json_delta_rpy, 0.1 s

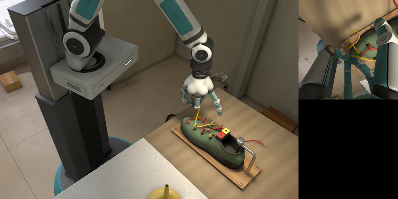R 496 123 103, 5 -1 -100, -21 -98 0, 0, tips 0 -8 136, 89 -29 145, 5 4 136, -6 5 136, -89 -29 145. Base. Camera 730 -590 825, -39 61 -69, 84 54 0

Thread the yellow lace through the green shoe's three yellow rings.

{"arm": {"position": {"x": 4.7, "y": 1.8, "z": -3.6}, "rotation": {"roll": 0.2, "pitch": 0.5, "yaw": 0.9}}}
